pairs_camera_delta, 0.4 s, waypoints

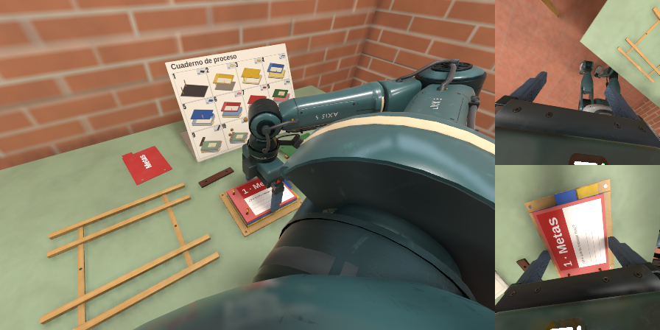R 36 65 550, 1 73 68, 50 58 -64, 110. L -390 206 -12, 0 73 68, 59 -55 59, 110. Base. Head -54 43. Camera 465, 0 -73 -68

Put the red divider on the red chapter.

R: position x=-3 y=-23 z=-19 rotation rx=+0.0 ry=-0.3 rz=-0.3 | base forward=+0 left=+0 turn_left=+0.0
